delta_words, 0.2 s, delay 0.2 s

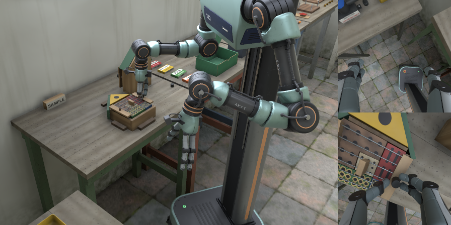R -105 858 1411, 1 100 1, 16 -2 99, 20, tips 0 -19 145, 12 17 145, -12 18 146. L 48 722 850, -24 97 -8, -33 0 94, 126, tips 0 75 145, 12 -74 147, -12 -74 147. Base. Camera 1801, 2 56 83, 100 -3 0

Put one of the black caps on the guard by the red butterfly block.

R up 3 open 5t500498500i500504501m500503500 L right 0 B500500500
